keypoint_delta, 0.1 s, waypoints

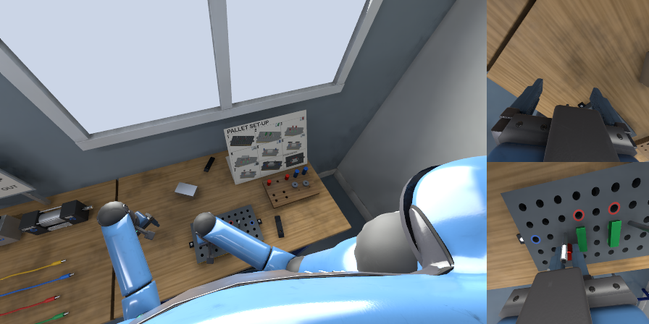R -122 849 194, 0 100 0, 95 0 32, 19. L -378 777 202, 0 100 0, 57 0 82, 94. Base. Camera 901, 0 82 57, 100 0 0

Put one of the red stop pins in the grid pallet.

R500501500491500496510500503 L501500500500501500497500502 B500500500
